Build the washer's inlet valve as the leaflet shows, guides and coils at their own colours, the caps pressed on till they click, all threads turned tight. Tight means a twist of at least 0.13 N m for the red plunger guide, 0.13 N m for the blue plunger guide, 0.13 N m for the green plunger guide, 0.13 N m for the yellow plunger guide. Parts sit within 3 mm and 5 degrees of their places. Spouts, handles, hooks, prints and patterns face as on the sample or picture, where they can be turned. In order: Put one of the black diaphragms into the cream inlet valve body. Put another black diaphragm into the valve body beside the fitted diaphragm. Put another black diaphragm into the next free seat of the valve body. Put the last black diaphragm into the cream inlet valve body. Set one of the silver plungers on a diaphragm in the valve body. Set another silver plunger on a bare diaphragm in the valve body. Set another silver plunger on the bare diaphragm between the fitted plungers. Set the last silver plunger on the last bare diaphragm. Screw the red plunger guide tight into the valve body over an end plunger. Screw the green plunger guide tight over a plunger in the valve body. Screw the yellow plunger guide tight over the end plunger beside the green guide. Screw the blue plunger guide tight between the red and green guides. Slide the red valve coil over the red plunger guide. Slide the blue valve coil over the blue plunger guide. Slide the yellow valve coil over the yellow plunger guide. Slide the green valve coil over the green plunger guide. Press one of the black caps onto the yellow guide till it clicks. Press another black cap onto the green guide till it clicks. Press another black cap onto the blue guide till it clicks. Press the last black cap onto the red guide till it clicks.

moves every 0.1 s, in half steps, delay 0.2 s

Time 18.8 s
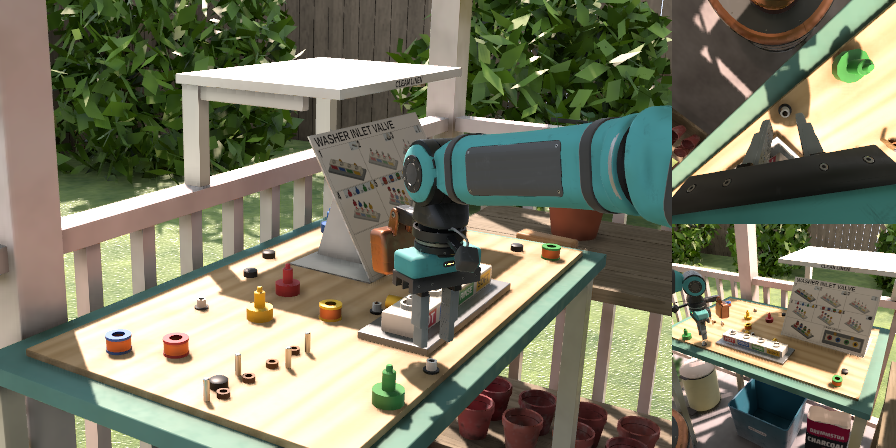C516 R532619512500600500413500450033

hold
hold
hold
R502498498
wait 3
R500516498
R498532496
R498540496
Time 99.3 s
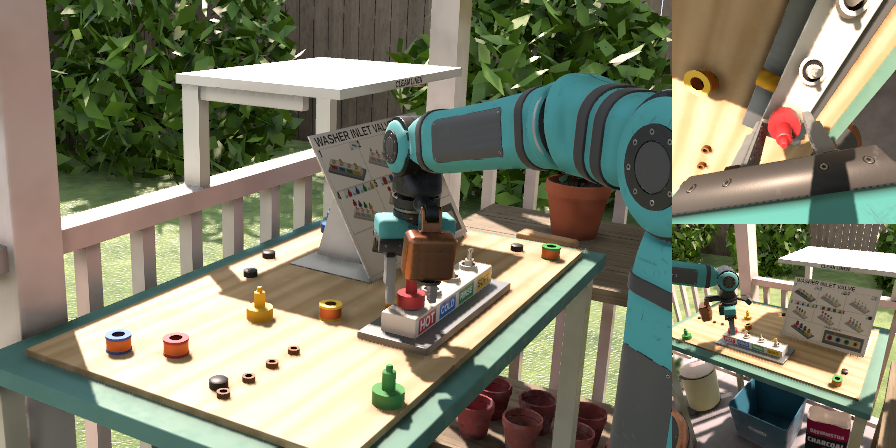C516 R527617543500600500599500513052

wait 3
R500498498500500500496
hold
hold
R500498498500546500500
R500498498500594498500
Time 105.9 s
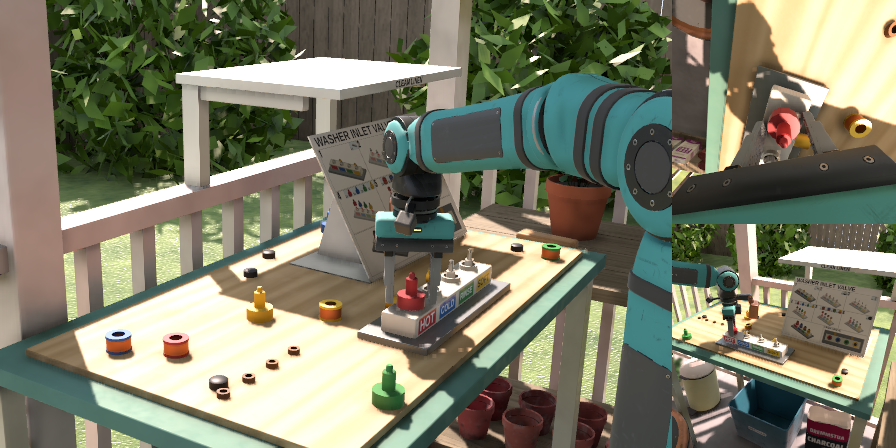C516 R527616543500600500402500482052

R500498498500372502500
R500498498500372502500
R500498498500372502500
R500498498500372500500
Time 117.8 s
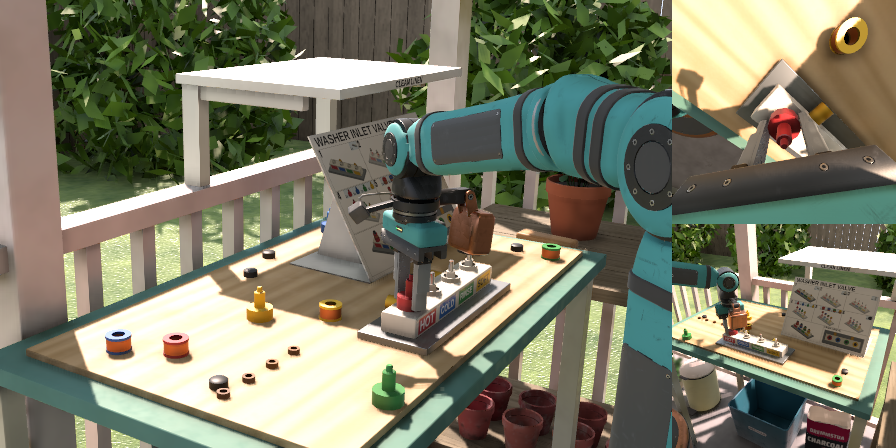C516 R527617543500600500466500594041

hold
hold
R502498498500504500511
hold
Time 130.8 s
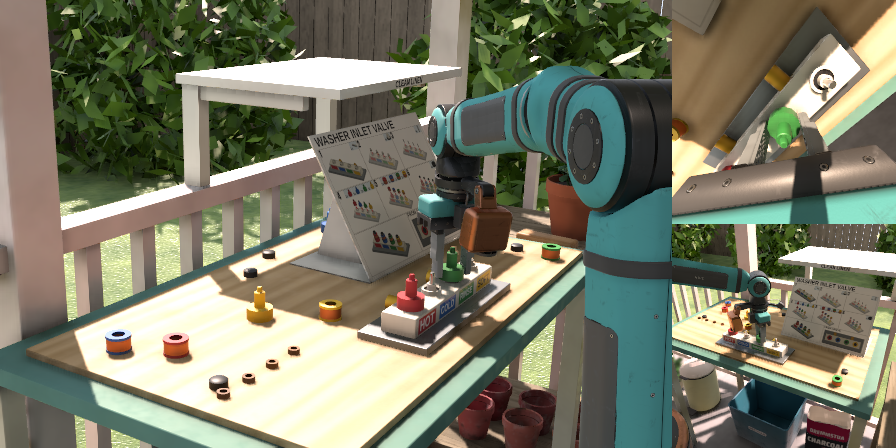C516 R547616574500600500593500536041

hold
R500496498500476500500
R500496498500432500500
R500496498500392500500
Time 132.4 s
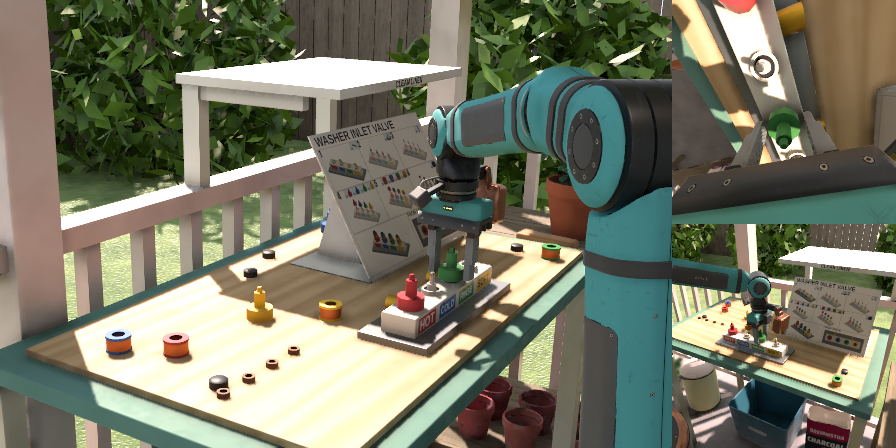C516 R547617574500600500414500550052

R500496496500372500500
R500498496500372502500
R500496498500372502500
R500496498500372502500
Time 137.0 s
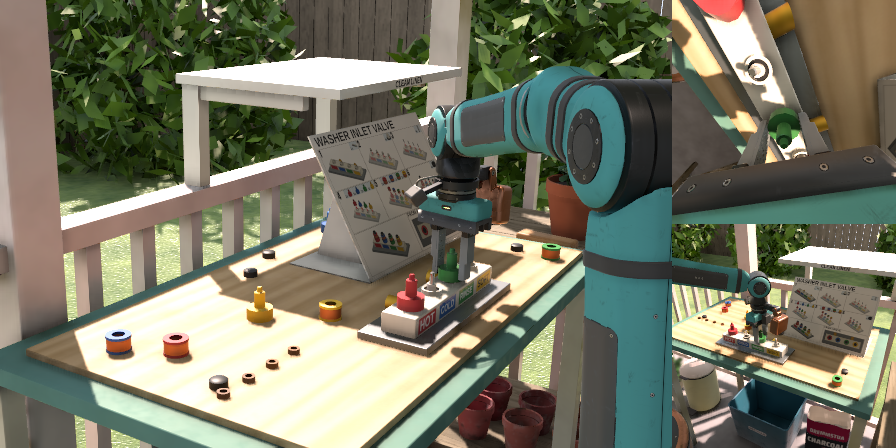C516 R546617574500600500433500575040

R500496498500628500500
R500496498500628500500
R500496498500628500500
R500496498500628500500
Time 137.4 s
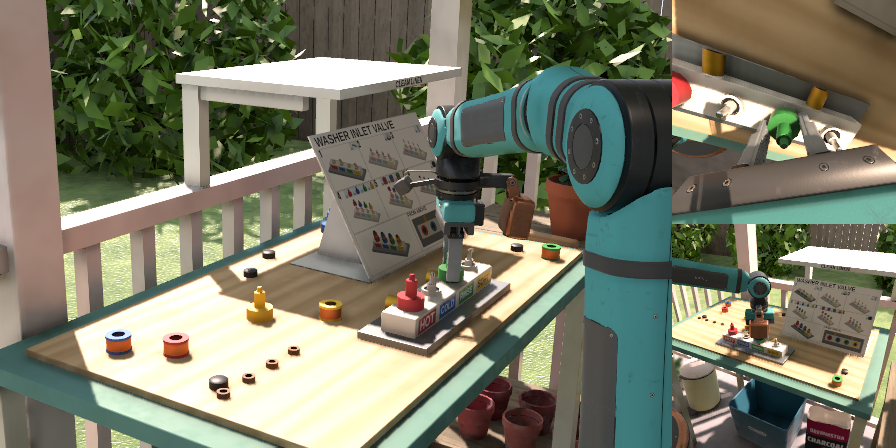C516 R546617574500600500511500599040

R500496498500628500500
R500496498500620500500
R500496498500582500500
R500496498500540500500
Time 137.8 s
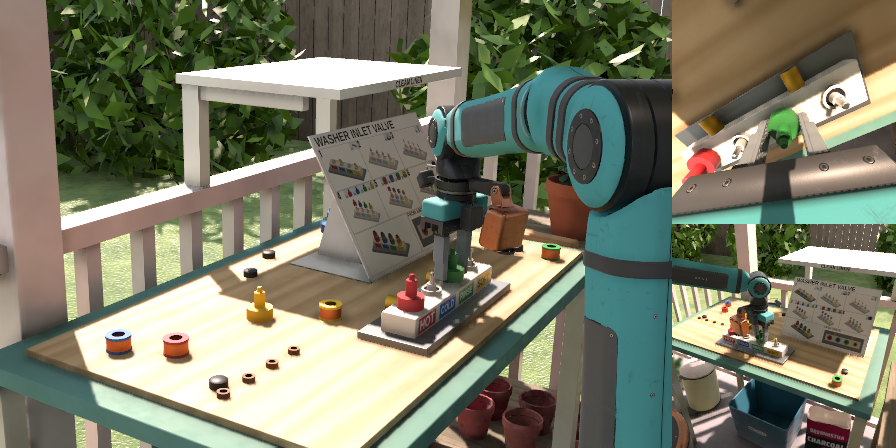C516 R546617574500600500581500559040

hold
hold
hold
hold
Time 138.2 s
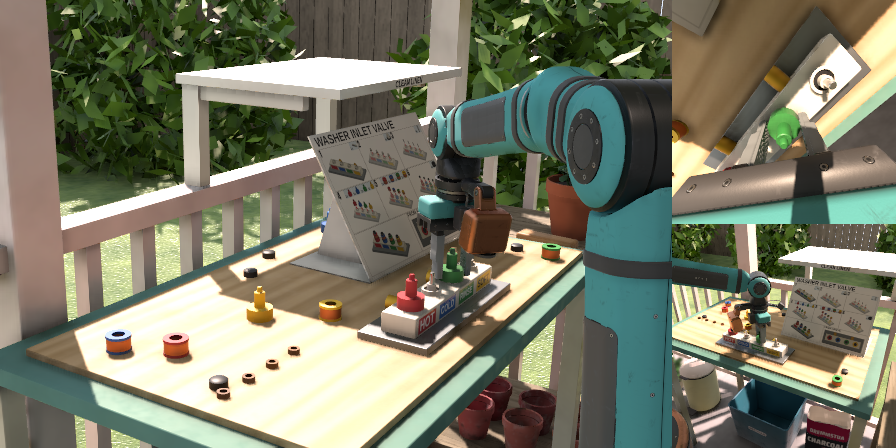C516 R546617574500600500594500535040

hold
R500494496
hold
hold
R500494496500500500512
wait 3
R498498500500474500500
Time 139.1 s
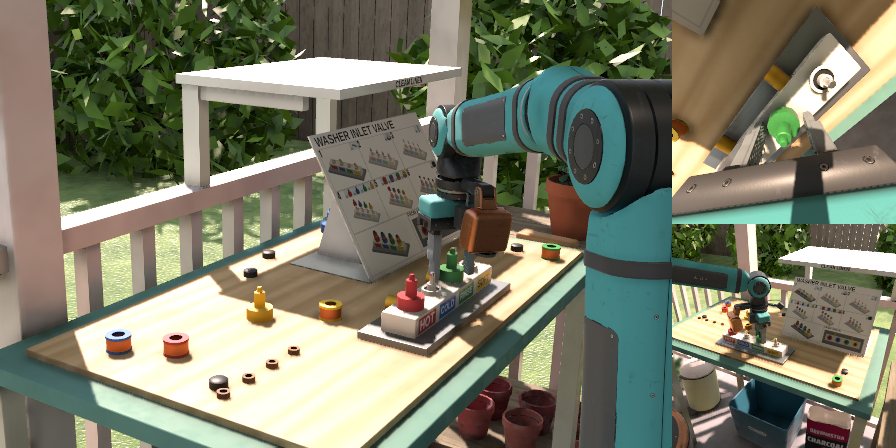C516 R547616574500600500594500535052

R500498498500430500500
R500498498500392500500
R500498498500376500500
R498498498500372500500
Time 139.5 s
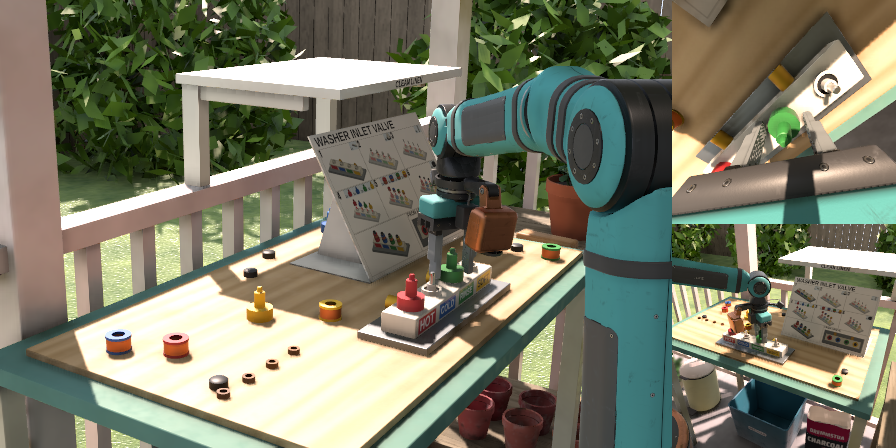C516 R546616574500600500586500551052

R498498498502372500500
R500496496502372500500
R500496496502372500500
R500498498502372500500
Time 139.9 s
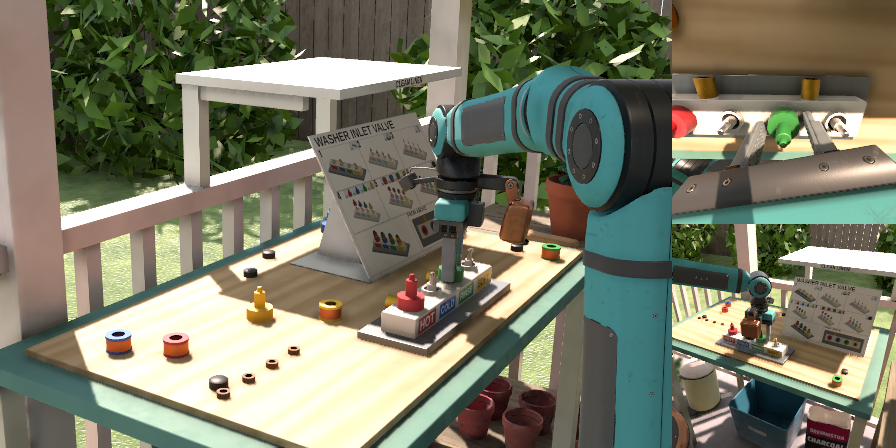C516 R546617574499600500511500599052

R500498498502372500500
R500498498500372500500
R500496498500372500500
R498498498500372500500
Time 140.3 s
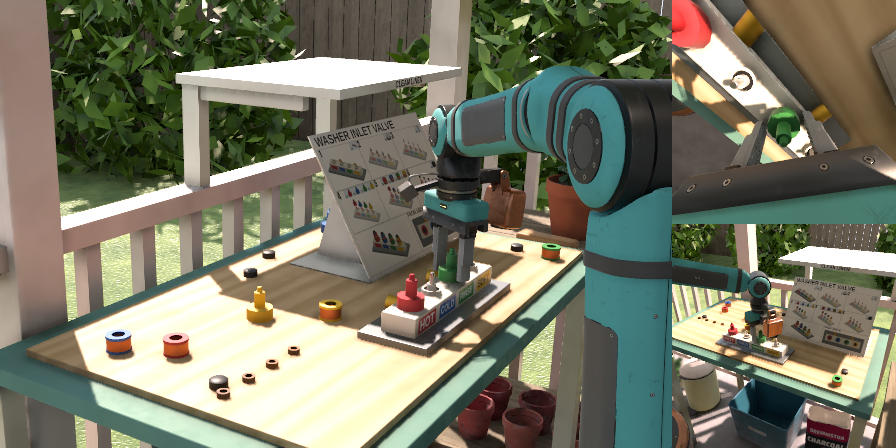C516 R547617574500600500442500581052

R500498498502372500500
R500498496502372500500
R500496496502372500500
R498496498500370500500
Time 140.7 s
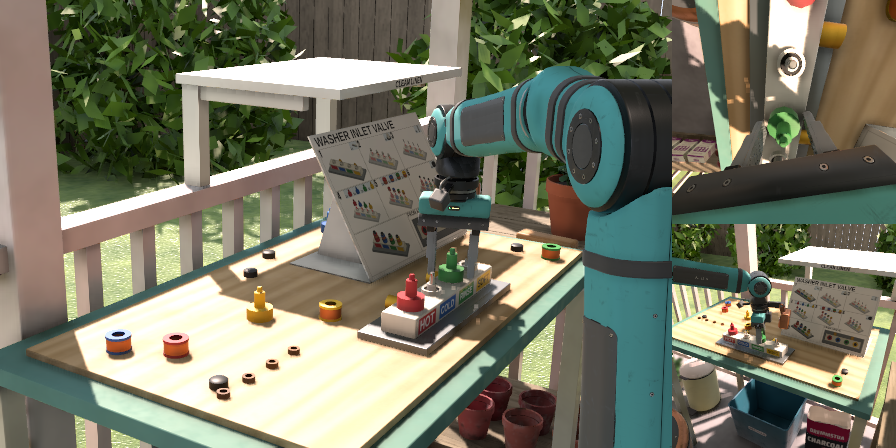C516 R547617574500600500400500501052

R500496498500372500500
R500498498500372500500
R500498498500372502500
R500498498500372500500
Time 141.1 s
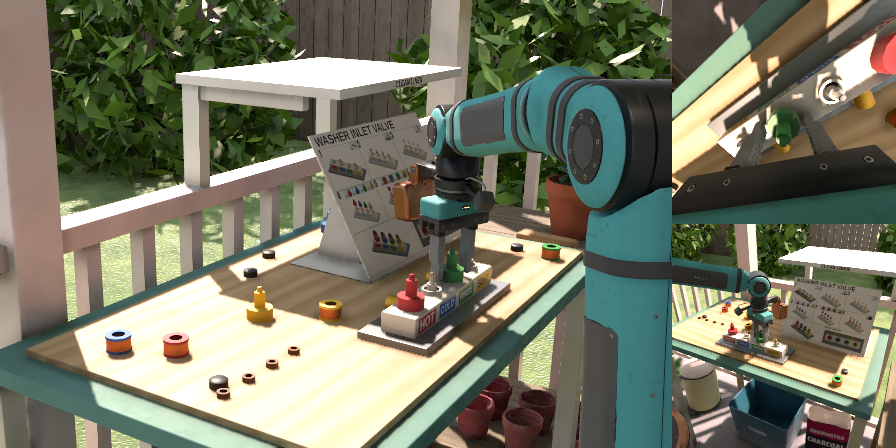C516 R546616574500600500426501433052

R500498498500372500500
R500498498500372500500
R498496498500372500500
R498498498500372500500
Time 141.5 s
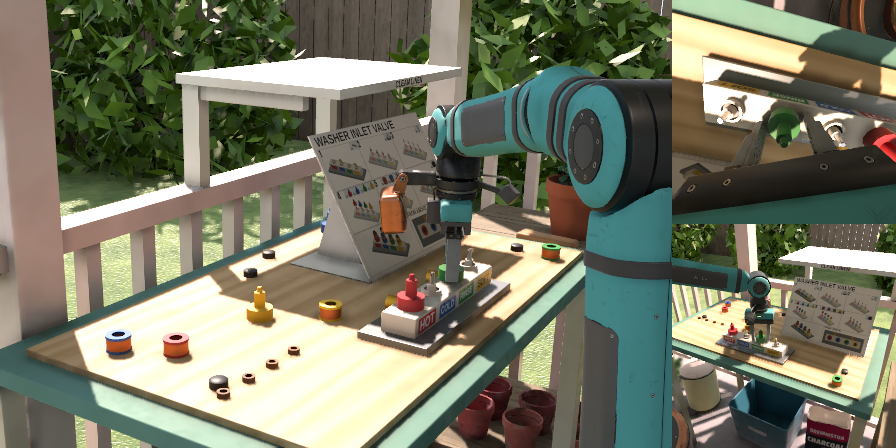C516 R547617574500600501510501401052

R498498498500372500500
R500498498500372500500
R500496498500372500500
R500496498500396498500
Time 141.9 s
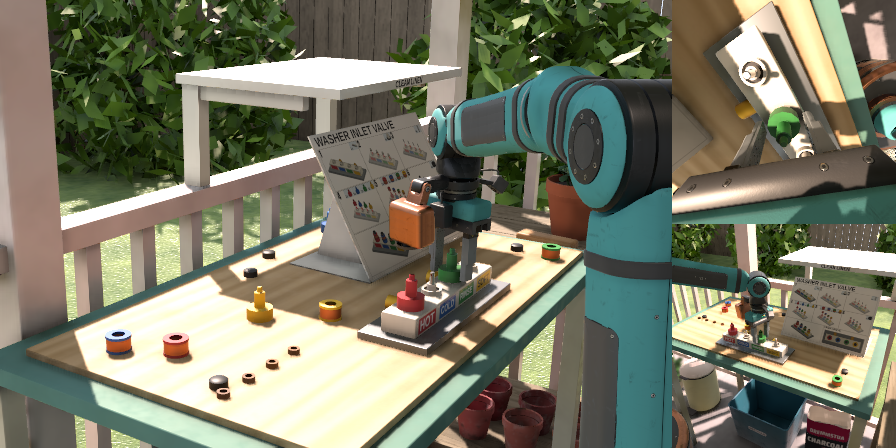C516 R546617574500600501581501441052

R500498498500440498500
hold
hold
hold
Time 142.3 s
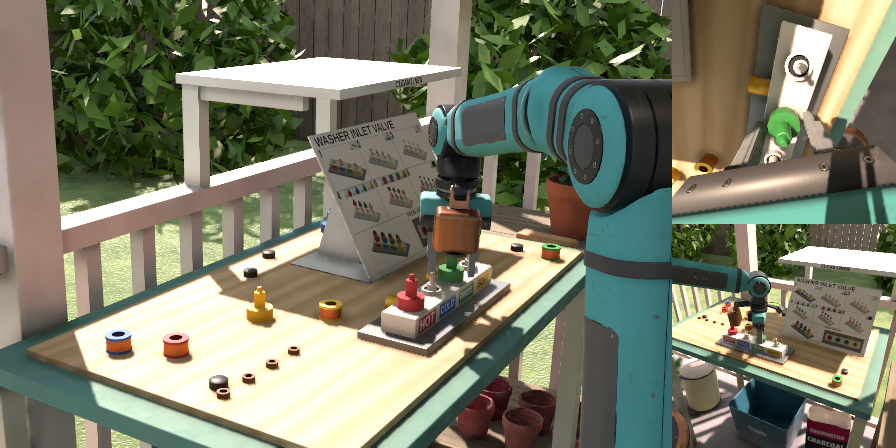C516 R547616574500600500600500493052

R500496498500500500486
hold
hold
hold
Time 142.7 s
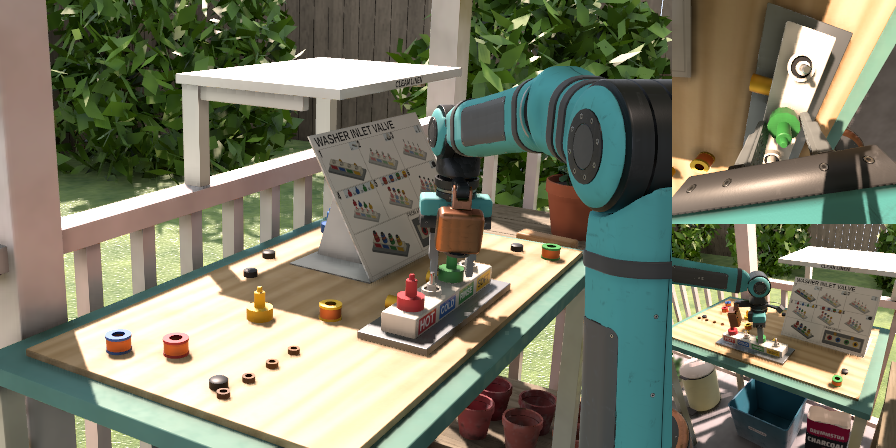C516 R547617574500600500600500495041

hold
R500498496500502500496
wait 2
R500498498500546500500
R500498498500592500500
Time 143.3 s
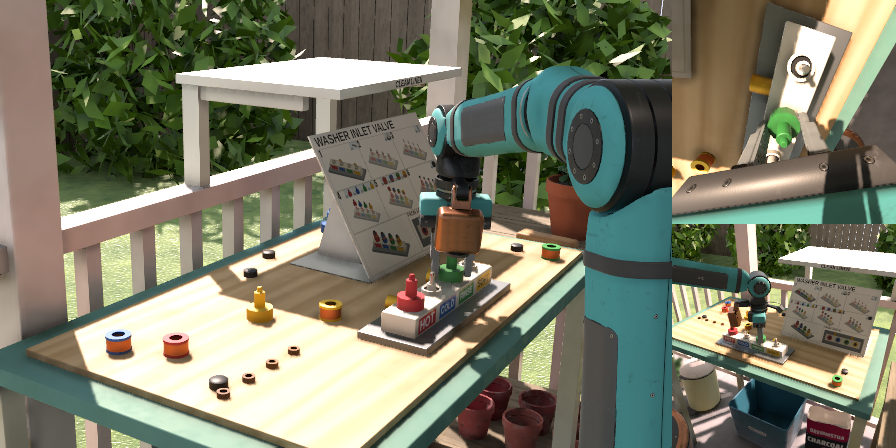C516 R547617574500600500600500494041

R500498498500622500500
R500498498500628500500
R500498498500628500500
R500498498500628500500
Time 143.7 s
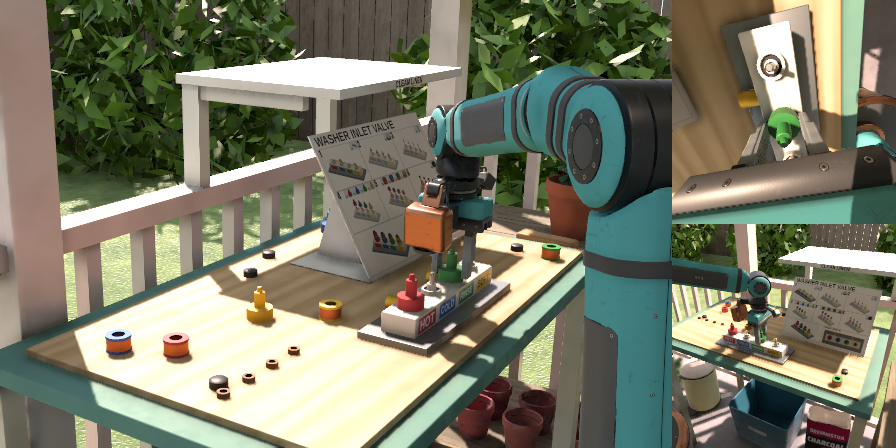C516 R547617574500600500581500441041

R500498498500628500500
R498498498500628500500
R498498498500628500500
R500498498500628500500
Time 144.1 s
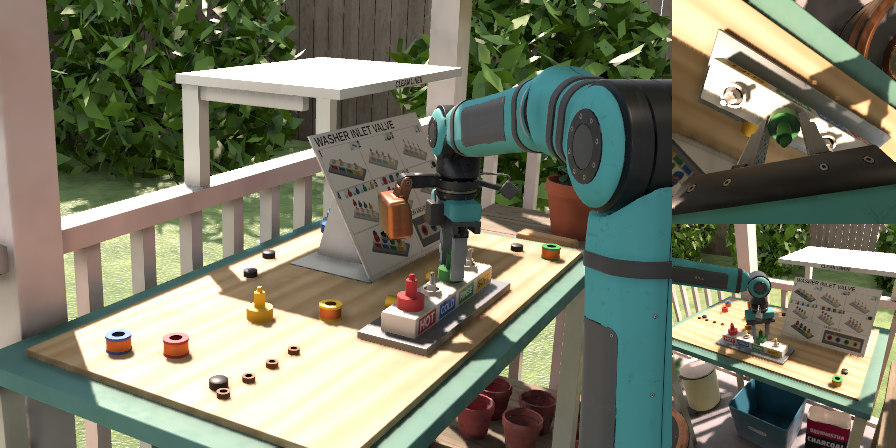C516 R547617574500600500499500400041

R500498498500628500500
R500498498500628500500
R500498498500628500500
R500498498500628500500
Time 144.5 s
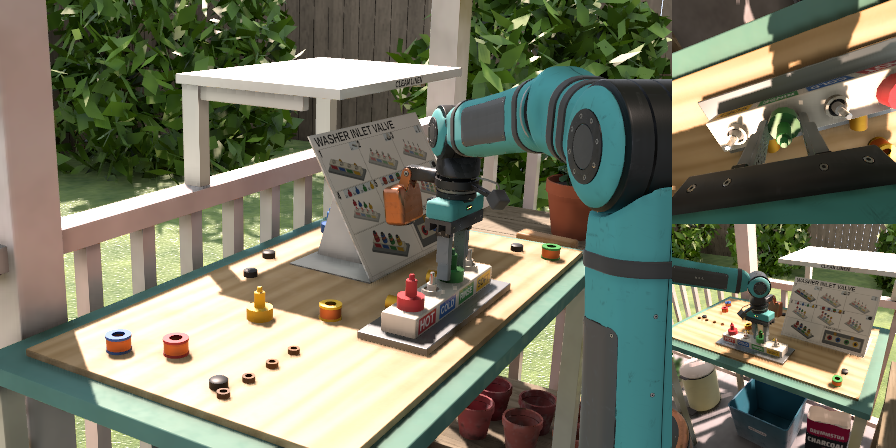C516 R547617574500600500433500426041

R500498498500628500500
R500498498500628500500
R500498498500628500500
R500498498500628500500
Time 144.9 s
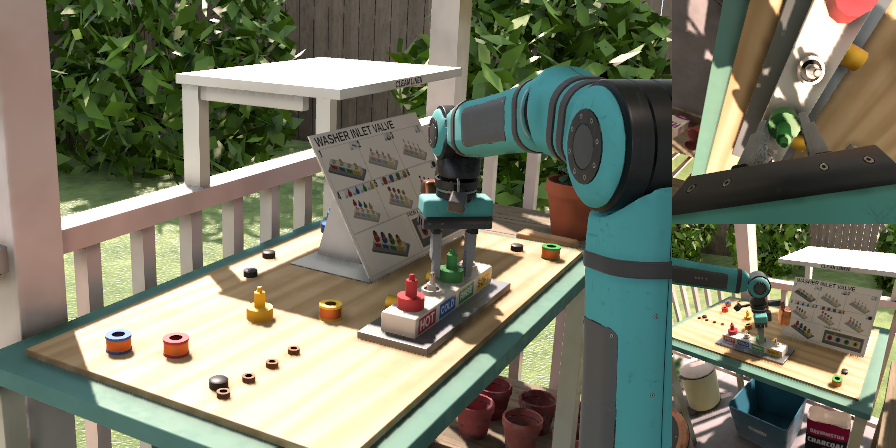C516 R547617574500600500400500500041

R500498498500628500500
R500498498500628500500
R500496498500628500500
R500496498500628500500
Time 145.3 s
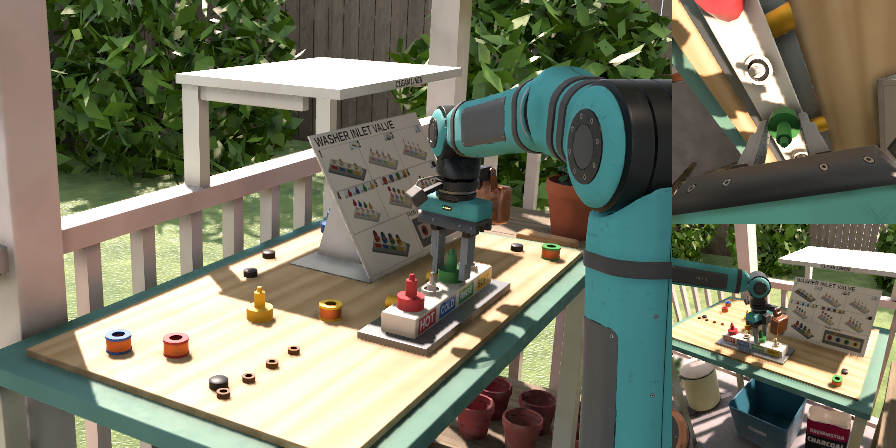C516 R546617574500600500433500574041

R500496498500628500500
R500496498500630500500
R500496498500630500500
R500496498500628500500
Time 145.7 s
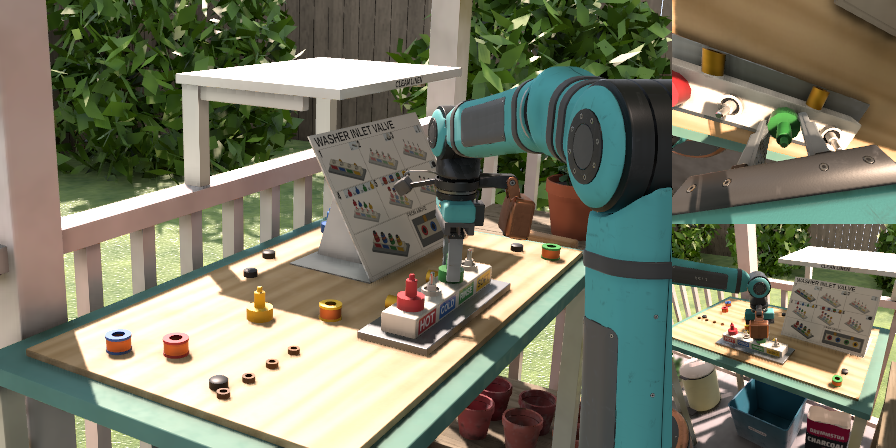C516 R546617574500600500511500599041

R500496498500628500500
R500496498500620500500
R500496498500582500500
R500496498500538500500
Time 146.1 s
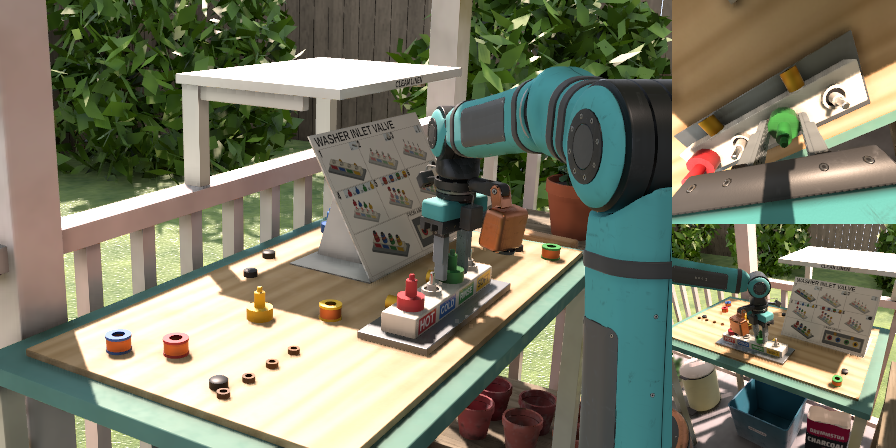C516 R546617574500600500581500559041

hold
hold
R500496496500500500500
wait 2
R500496496500500500511
hold
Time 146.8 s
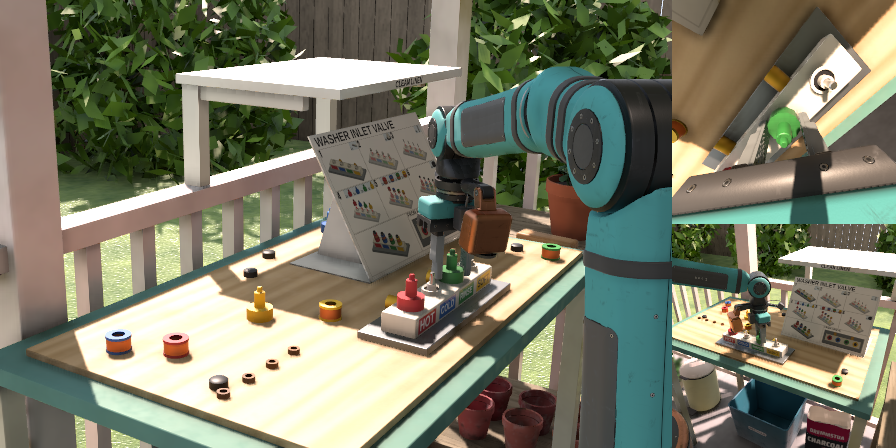C516 R547617574500600500594500535041

hold
hold
R498498500500474500500
R498498498500430500500
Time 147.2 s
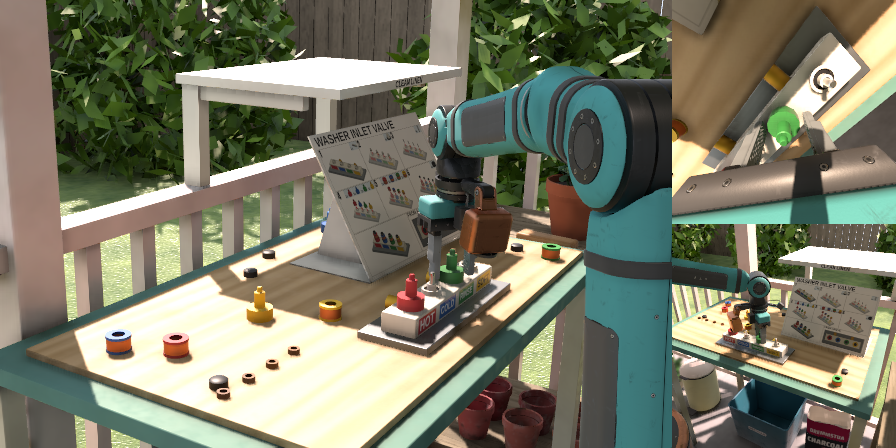C516 R547617574500600500594500535052

R500498498500392500500
R500498498500376500500
R500498498500372500500
R500498498500372500500
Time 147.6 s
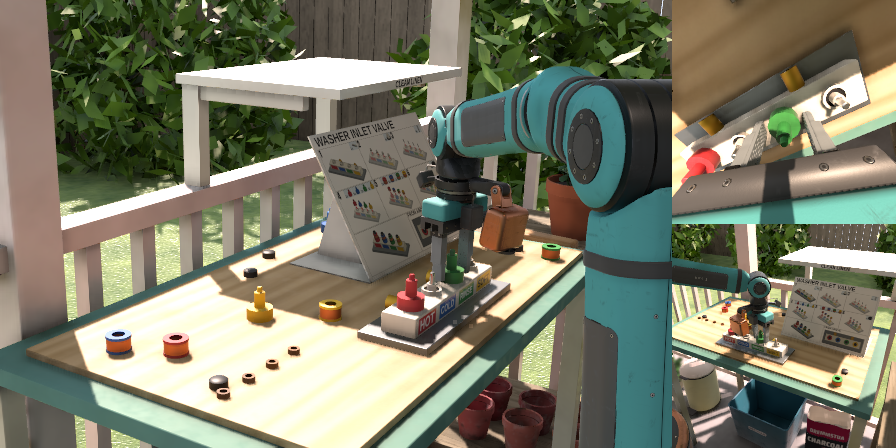C516 R547617574500600500567500574052

R500496496500372500500
R500496496502372500500
R498496498502372500500
R498498498502372500500
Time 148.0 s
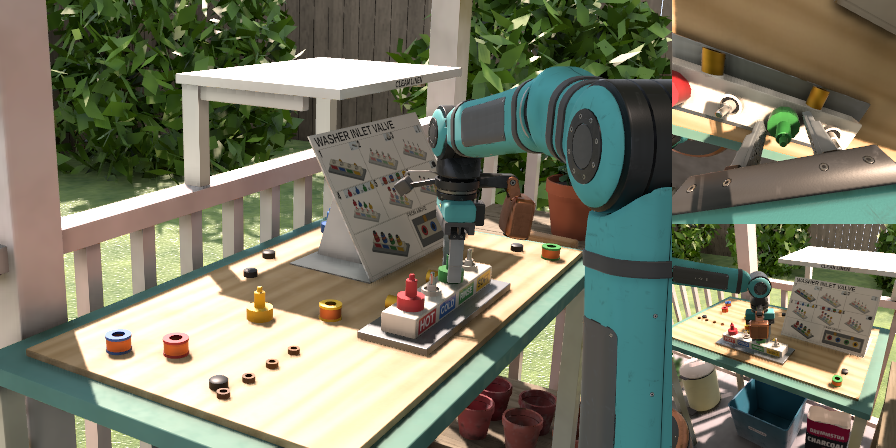C516 R547617574500600500479500598052

R498498498500372500500
R500498498500372500500
R500498498500372500500
R500498498502372500500
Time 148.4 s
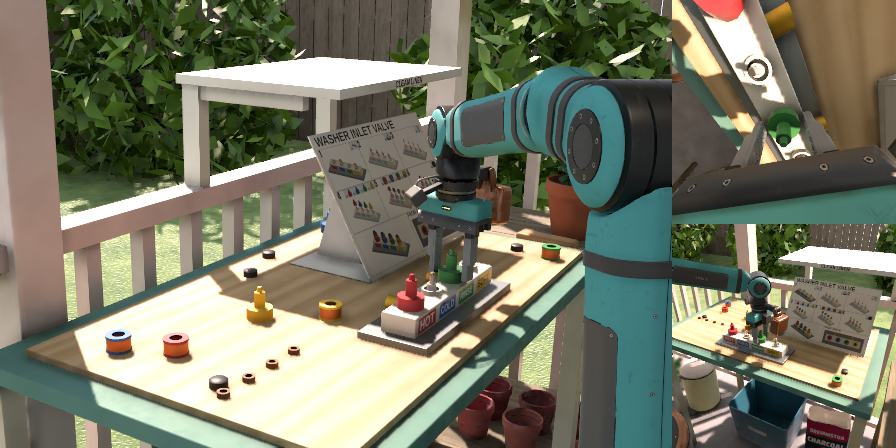C516 R546617574500600500414500550052

R500496496502398500500
R500496496500442500500
hold
hold
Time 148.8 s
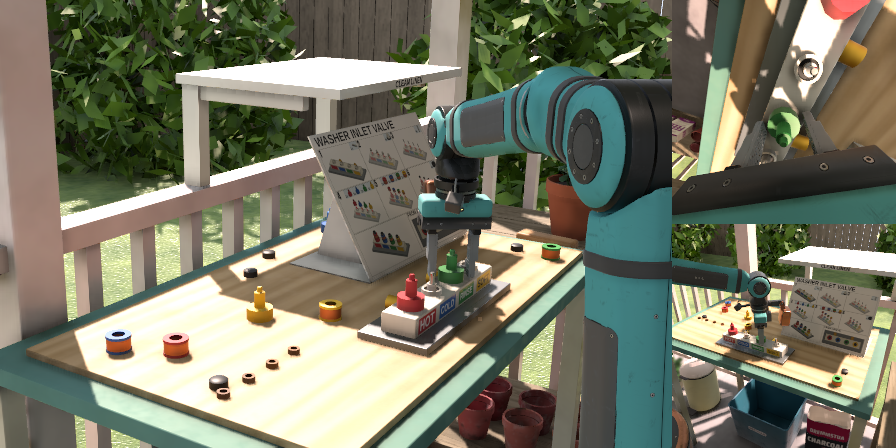C516 R547617574500600500401500489052

R500498498500500502487
hold
hold
hold
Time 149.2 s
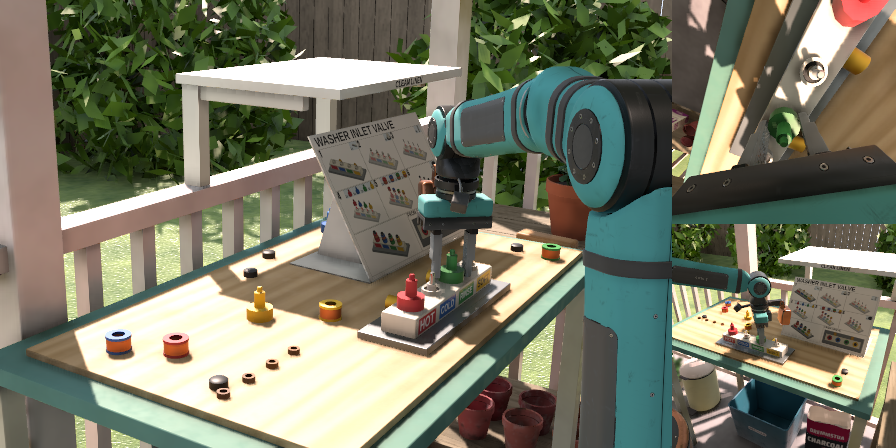C516 R547617574500600500401500485040

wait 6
R500498498500546500500
R500498498500594500500
R500498498500624500500
R500498498500628498500
R500498498500628498500
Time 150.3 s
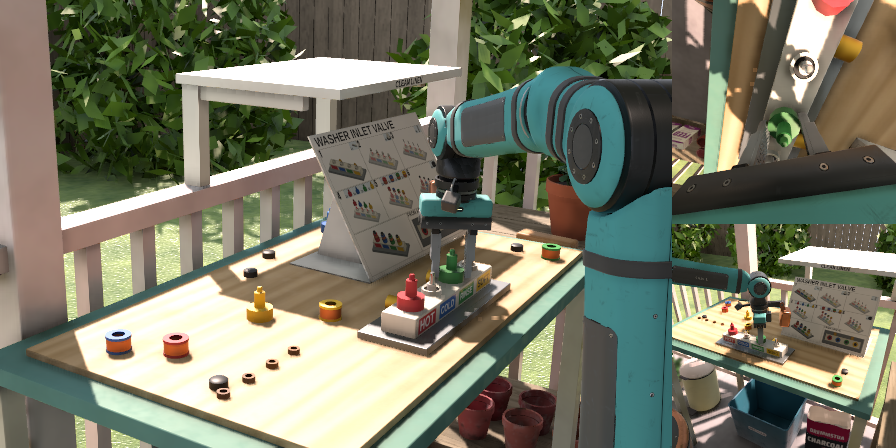C516 R547617574500600500401500512040

R500498498500628498500
R500498498500628500500
R500498498500628500500
R500498498500628498500
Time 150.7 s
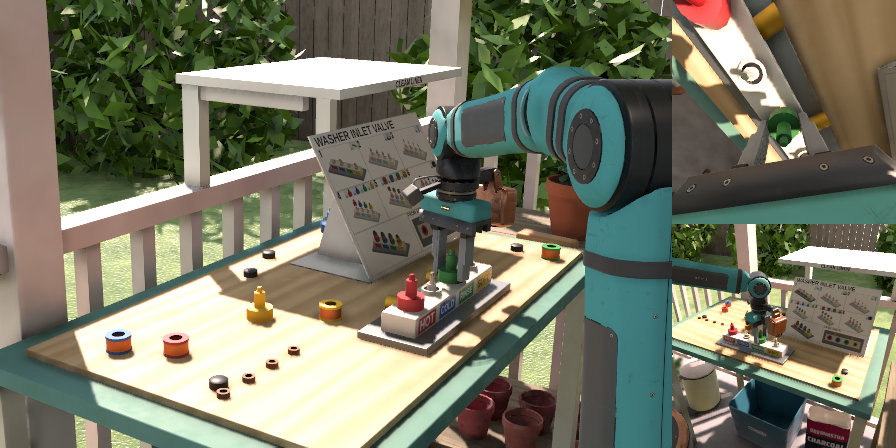C516 R546617574500600500451500587040

R500498498500628498500
R500498498500628500500
R500498498500622500500
R500498496498584500500
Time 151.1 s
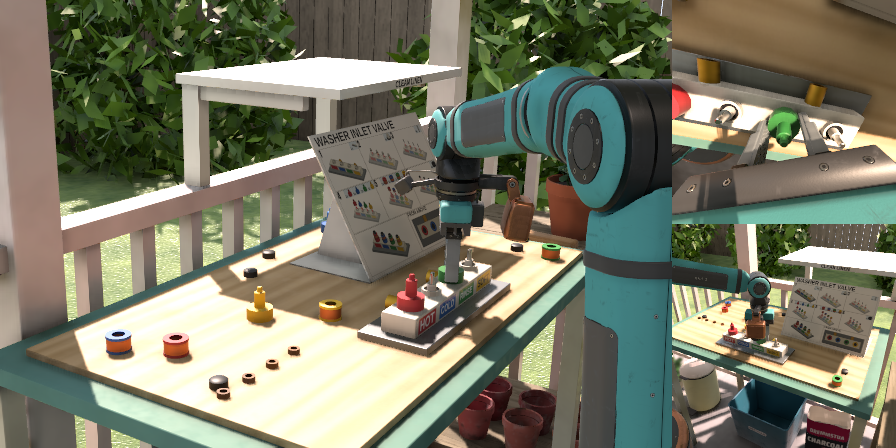C516 R547617574500600500531500595042

R500498496500542500496
hold
R500498498500504500500
hold
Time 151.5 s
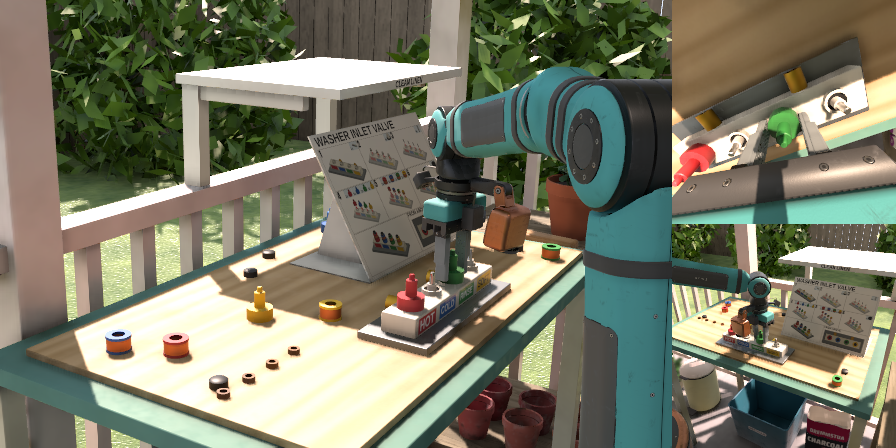C516 R547617574500600500570500571041

hold
hold
R500498498500502500511
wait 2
R498498496500502500500
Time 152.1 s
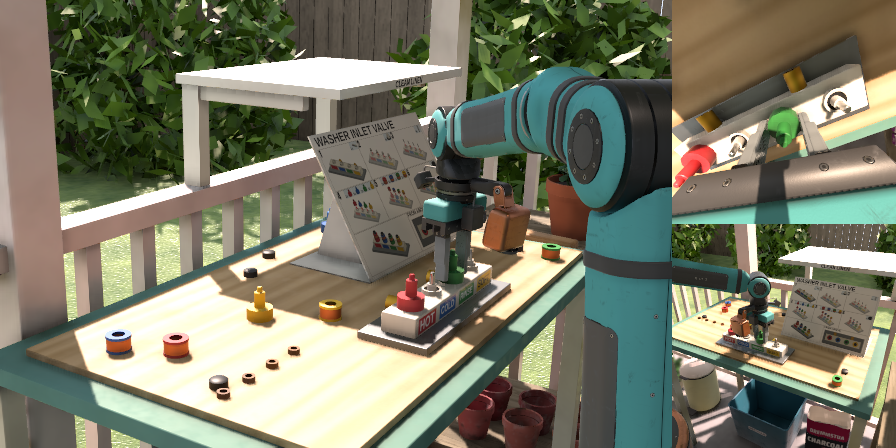C516 R547617574500600500570500571050

hold
hold
hold
R500478498
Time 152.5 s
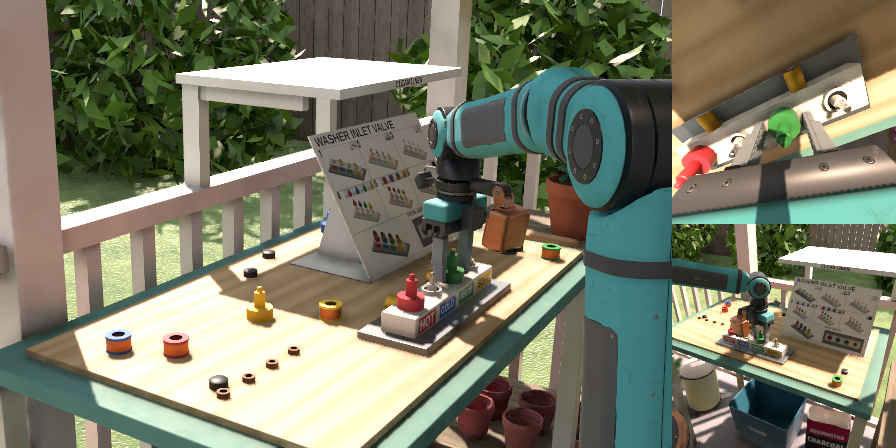C516 R547617574500600500571500570052

R500456498
R494424498500494500500
R482406495500484500507
R457406488500462500500
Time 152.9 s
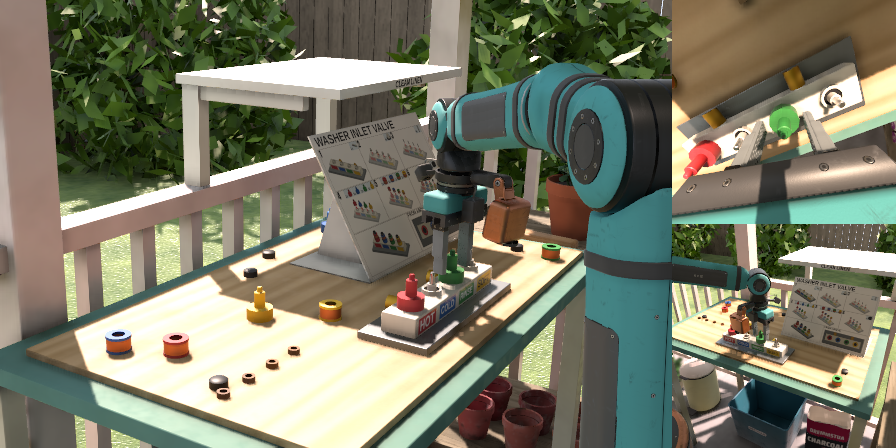C516 R547612574500600500571500571052

R433422481500438500500
R412452477500420500500
R402478474500410500500
R396494473500406500500
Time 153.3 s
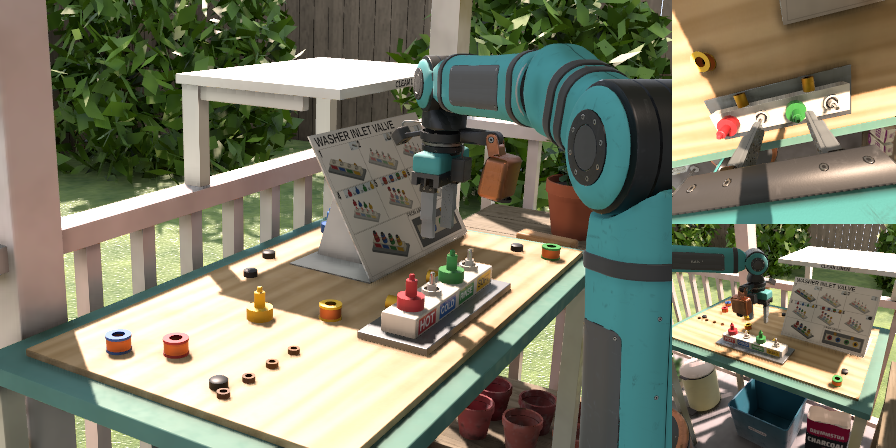C516 R538597572500600500548500588059

R396500473500406500500
R398504474500406502500
R398506474500406502500
R398508474500406502500
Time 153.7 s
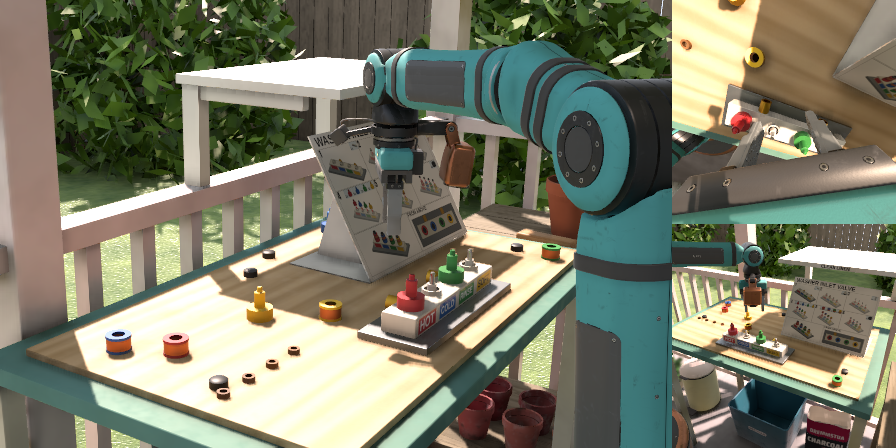C516 R518596568501600500489500599059

R398508474500406502500
R398512474500406502500
R400516474500406502500
R400522476500408502500
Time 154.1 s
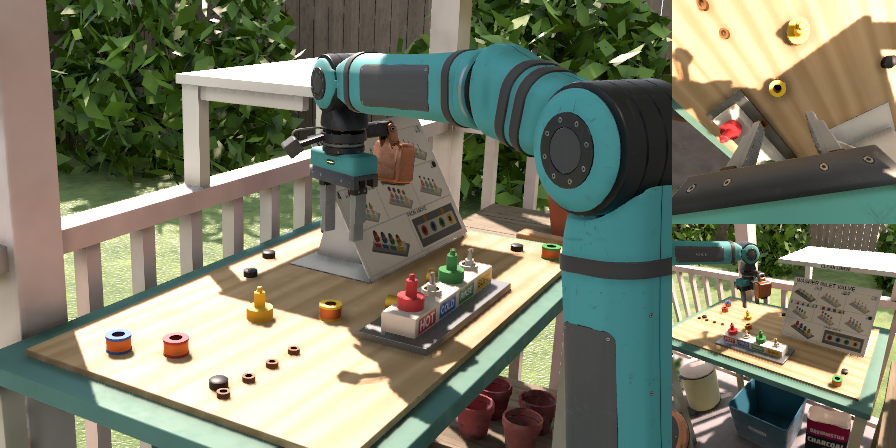C516 R499598563501600500434501575059

R402528476500410502500
R408540476500414502500
R418548477500424502500
R443550485500448502500
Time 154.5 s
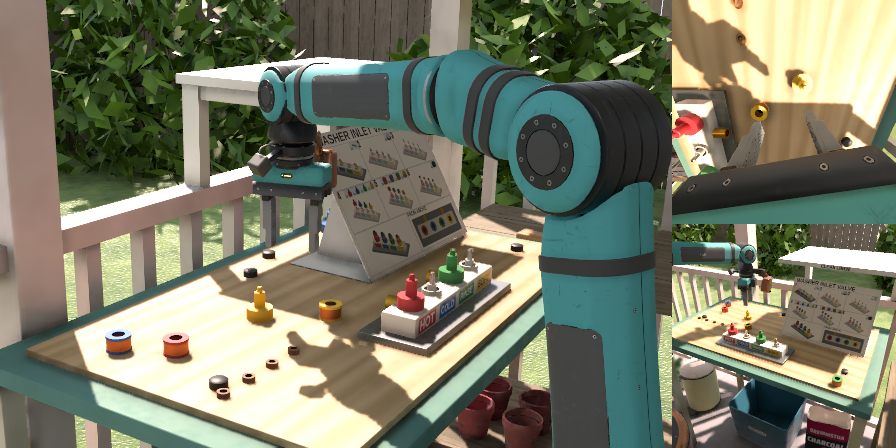C516 R480602559501600500403501524059

R471544492500472502500
R492526497502490502500
hold
hold
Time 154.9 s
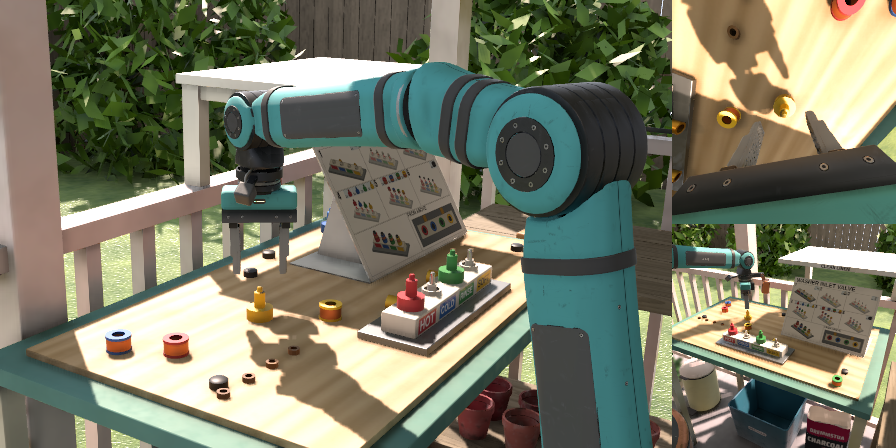C516 R470612557500600500400500492059

R502498500500500500500
hold
hold
hold
hold
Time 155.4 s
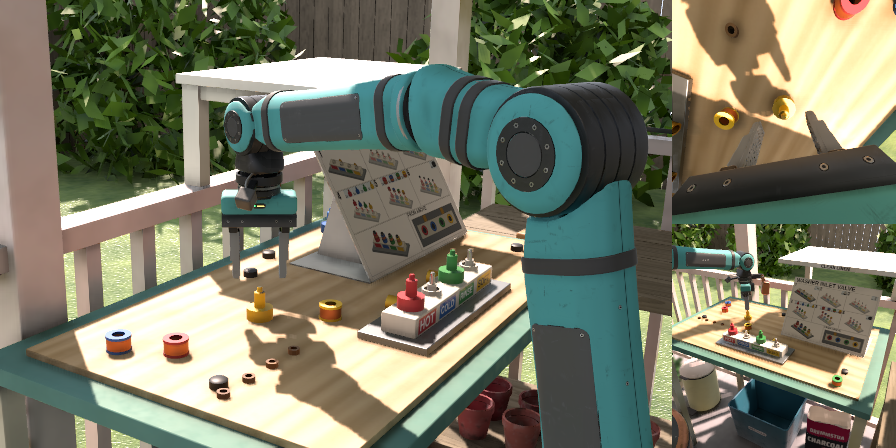C516 R470612557500600500400500491059

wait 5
R502516500
R502536500
R502558500
R502566498
R502558498
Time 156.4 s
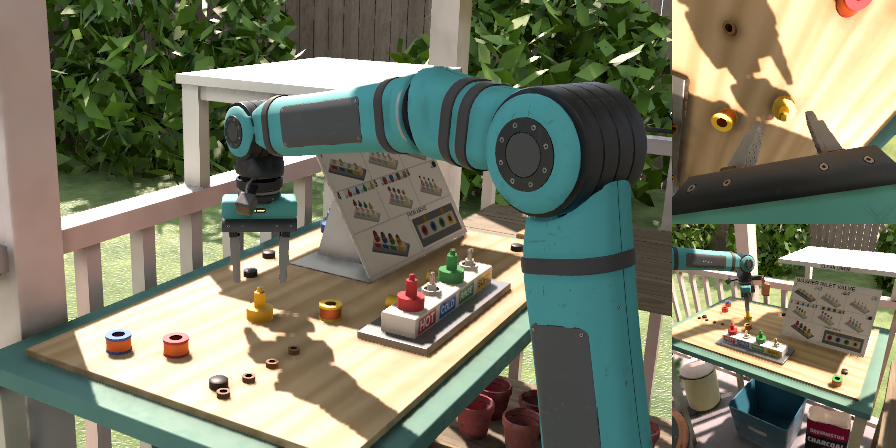C516 R470615557500600500400500492059

R502544498
R502522500
R502510498
hold
